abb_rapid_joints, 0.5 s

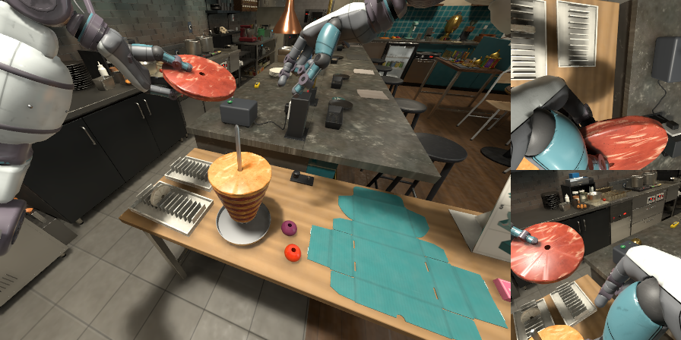R joints 151 51 -106 110 119 -44 42, 666 -28 503, -25 52 -82, 91 42 0, 30, tips 21 23 153, 22 93 155, 8 54 92. L joints 83 50 -16 110 88 -96 152, 725 248 499, 42 -89 -19, -16 -27 95, 11, tips 21 -40 153, 31 -71 155, 6 -73 154. Torso joints 433. Base. Head 6 41. Camera 222 9 624, 75 8 -66, 10 -99 0
T_ROB_R: MoveAbsJ [151.2,50.5,-106.1,110.0,119.1,-43.9,41.5], vmax, fine, tool0;
T_ROB_R: g_MoveTo 30.2;
T_ROB_R: Set_thumb [21.1,23.0,153.0];
T_ROB_R: Set_index [21.5,93.3,154.5];
T_ROB_R: Set_middle [8.4,54.0,92.4];
T_ROB_L: MoveAbsJ [83.2,49.7,-15.6,110.3,87.6,-96.3,151.9], vmax, fine, tool0;
T_ROB_L: g_MoveTo 11.4;
T_ROB_L: Set_thumb [21.4,-39.9,153.2];
T_ROB_L: Set_index [31.0,-70.9,154.9];
T_ROB_L: Set_middle [5.8,-72.6,154.1];
Set_torso [432.6];
Set_base [0.0,0.0,0.0];
Set_head [5.8,41.3];

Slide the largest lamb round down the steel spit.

T_ROB_R: MoveAbsJ [151.2,50.6,-106.2,110.1,119.0,-43.9,41.6], vmax, fine, tool0;
T_ROB_R: g_MoveTo 30.3;
T_ROB_R: Set_thumb [21.2,22.7,153.0];
T_ROB_R: Set_index [21.2,93.5,154.5];
T_ROB_R: Set_middle [8.3,54.0,92.6];
T_ROB_L: MoveAbsJ [71.1,45.6,-8.1,119.4,101.4,-89.2,157.6], vmax, fine, tool0;
T_ROB_L: g_MoveTo 0.1;
T_ROB_L: Set_thumb [24.4,-68.0,142.1];
T_ROB_L: Set_index [29.4,-51.3,146.9];
T_ROB_L: Set_middle [6.2,-63.5,150.2];
Set_base [-0.1,-0.1,0.0];
Set_head [5.9,41.2];
